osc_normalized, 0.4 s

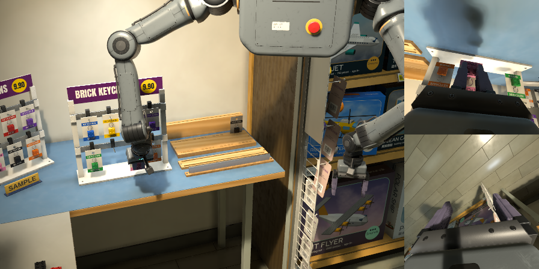R 50 -240 27, 0 0 -100, 0 100 0, 94. L 54 558 75, 54 28 -80, -46 89 0, 23. Base. Camera -1506 30 992, 89 16 -44, 17 -99 -1

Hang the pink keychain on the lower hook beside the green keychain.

[0.000, 0.000, 0.000, 0.000, 0.000, 0.000, -1.00, -0.122, 0.413, -0.007, 0.000, 0.000, 0.000, 0.65, 0.000, 0.000, 0.000]
